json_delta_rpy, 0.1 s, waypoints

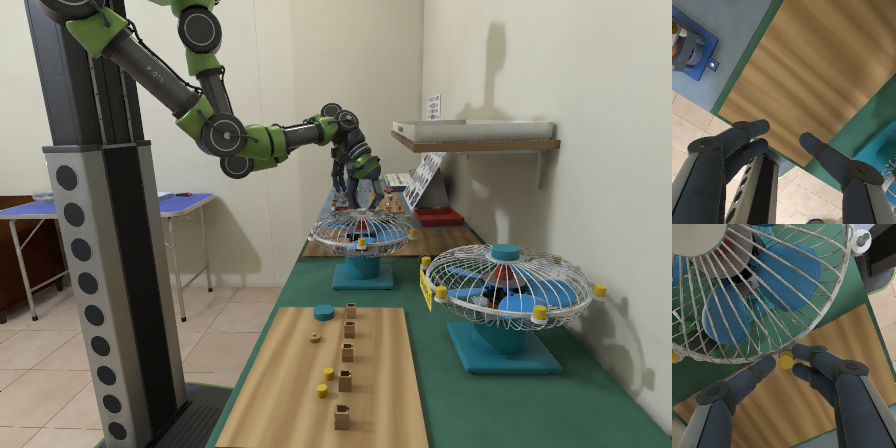R 563 180 156, -3 -6 -100, -97 25 1, 17, tips 0 -17 146, 12 17 147, -12 16 146. L 466 361 183, 0 0 -100, 65 -76 0, 32, tips 0 25 145, 12 -24 146, -12 -24 146. Base. Camera 764 -911 407, -24 94 -25, 97 24 -3

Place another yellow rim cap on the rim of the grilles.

{"right": {"position": {"x": 0.0, "y": 0.0, "z": 20.0}, "rotation": {"roll": 0.6, "pitch": -0.6, "yaw": 0.0}, "grip": 0.16, "thumb": {"thumb_x": 0.0, "thumb_y": -3.0, "thumb_z": -1.0}, "index": {"index_x": 0.0, "index_y": 2.0, "index_z": -1.0}, "middle": {"middle_x": 0.0, "middle_y": 3.0, "middle_z": 0.0}}, "left": {"position": {"x": 0.1, "y": -0.7, "z": 0.3}, "thumb": {"thumb_x": 0.0, "thumb_y": 0.4, "thumb_z": -0.9}, "index": {"index_x": 0.0, "index_y": -0.1, "index_z": -0.1}, "middle": {"middle_x": 0.0, "middle_y": -0.1, "middle_z": -0.1}}, "base": {"forward": 0.3, "left": -0.1, "turn_left": 0.0}}
